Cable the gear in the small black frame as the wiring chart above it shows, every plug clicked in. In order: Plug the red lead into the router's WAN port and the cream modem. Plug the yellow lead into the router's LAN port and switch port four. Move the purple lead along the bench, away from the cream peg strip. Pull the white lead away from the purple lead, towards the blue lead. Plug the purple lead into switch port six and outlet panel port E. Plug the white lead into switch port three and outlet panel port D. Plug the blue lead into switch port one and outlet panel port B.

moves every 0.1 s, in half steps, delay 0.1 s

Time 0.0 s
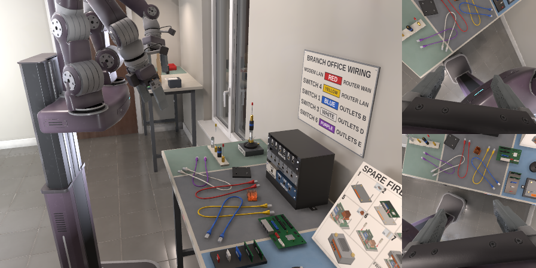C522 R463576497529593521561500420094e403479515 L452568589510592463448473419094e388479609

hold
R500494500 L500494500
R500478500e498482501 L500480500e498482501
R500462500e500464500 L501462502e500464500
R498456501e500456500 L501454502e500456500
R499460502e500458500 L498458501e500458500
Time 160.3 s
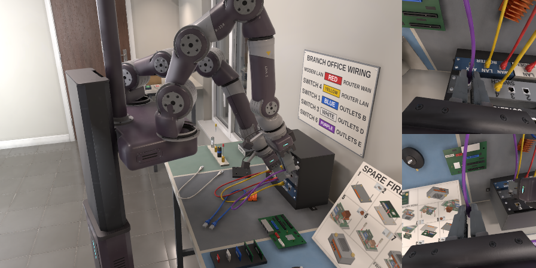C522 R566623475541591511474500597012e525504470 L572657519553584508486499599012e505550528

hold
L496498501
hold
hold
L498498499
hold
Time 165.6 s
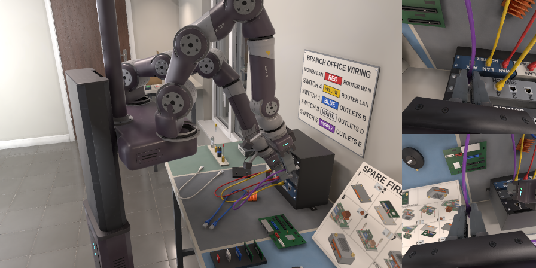C522 R566623475541591511474500597012e525504470 L574657519554584508485499599012e506551528

L498496501
L496496499500502500500
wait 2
L496498501
hold
L499498502
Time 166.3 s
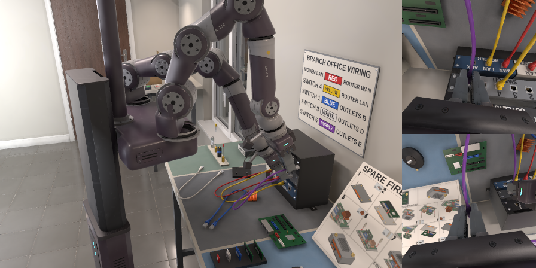C522 R566623475541591511474500597012e525504470 L574657519554584508486499599012e506551528

L497500505
L498502507
L498502509
L497502511
hold
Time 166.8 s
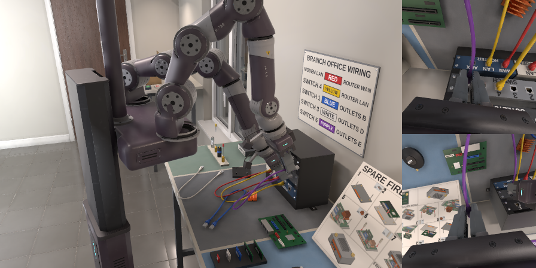C522 R565623475541591511474500597012e525504470 L574657519554584507487500599012e506551529

L496502509501494504500
L498500507499488511500
L497496505498482515500
L497494503497480518500
L497496503498486513500
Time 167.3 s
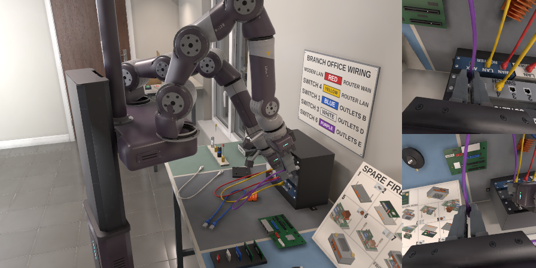C522 R566623475541591511474500597012e525504470 L574657519547588509481500598012e506551529

L498496501498494507500
hold
hold
hold
hold
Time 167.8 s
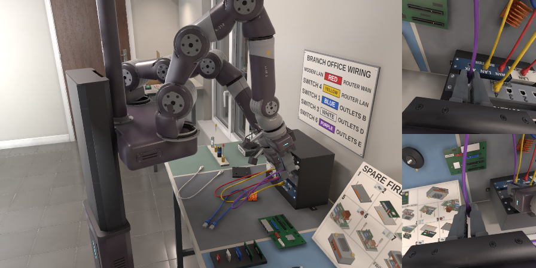C522 R566623475541591511474500597012e525504470 L573656519540591511475500597012e507552529

L501498502
L503498503
L505498503
hold
hold
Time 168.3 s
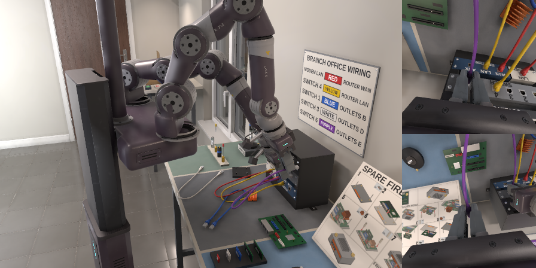C522 R565623475541591511474500597012e525504470 L573656519540591511475499597012e507552529

L507498504
hold
hold
hold
hold
hold
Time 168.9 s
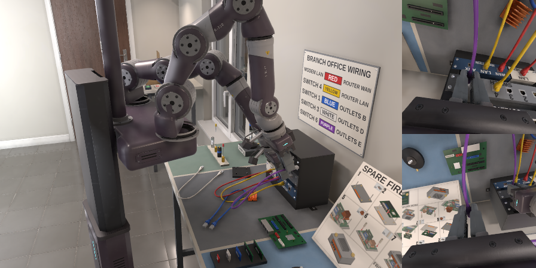C522 R565623475541591511474500597012e525504470 L573656519540591511475499597012e507552529

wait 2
L505498503
L505500505
L504498505
L504496505
L505496503
hold
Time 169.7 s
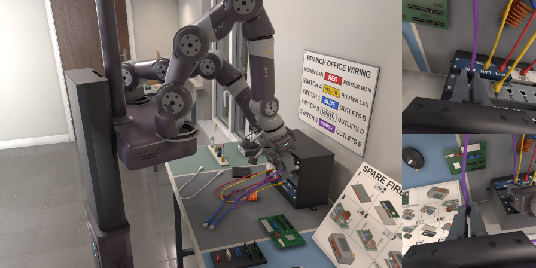C522 R565623475541591511474500597012e525504470 L573656519540591511475500597012e507552529

L503496503
L504496501
hold
L504498501
L504500501
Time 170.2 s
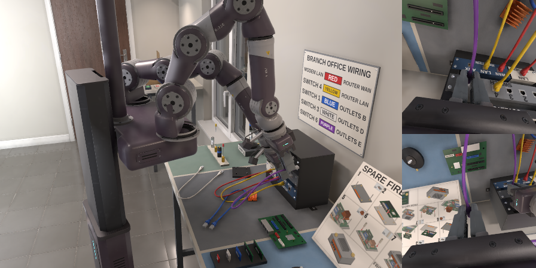C522 R565623475541591511474500597012e525504470 L573656519540591511474499597012e507552529

hold
L503500503
hold
L504502505
L502500506
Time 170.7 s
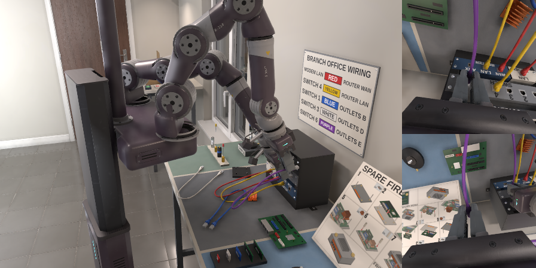C522 R565623475541591511474500597012e525504470 L573656519540591511474499597012e507552529

L502498508
hold
L500496508
L502494508
L502492508
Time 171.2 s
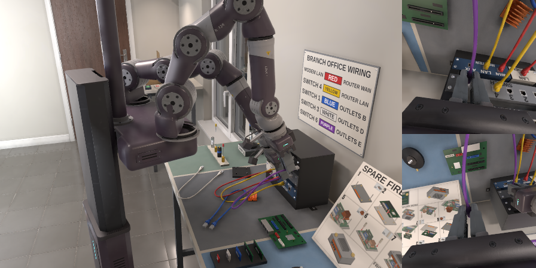C522 R566623475541591511474500597012e525504470 L573656519540591510475500597012e507552529

L502492506
L502490506
L503488503
hold
L504494501
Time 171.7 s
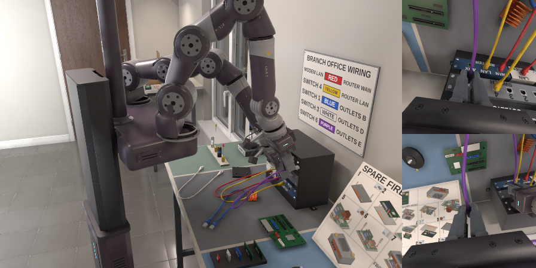C522 R566623475541591511474500597012e525504471 L573656519540591510475500597012e507551529

hold
L506496498
L506500498
L505502496
L505502496
